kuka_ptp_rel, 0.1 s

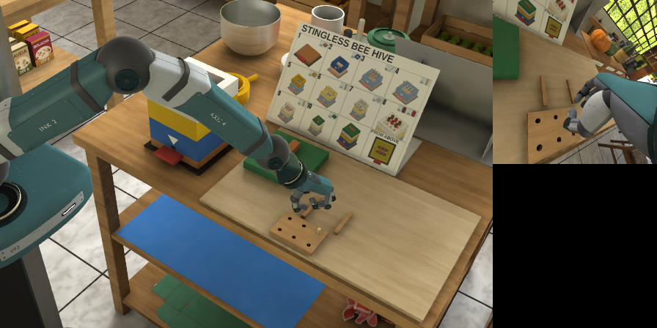R joints -47 51 85 7 0, 511 500 76, 0 0 -100, 69 72 0, 8, tips 17 31 106, 18 64 108, 7 43 74. Torso joints 708. Base. Camera 904 -393 1053, -41 63 -66, 82 57 4

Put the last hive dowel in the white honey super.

PTP_REL {A1 0.55, A2 1.15, A3 -1.14, A4 -0.22, A5 0.21}
GRIP(7.8)
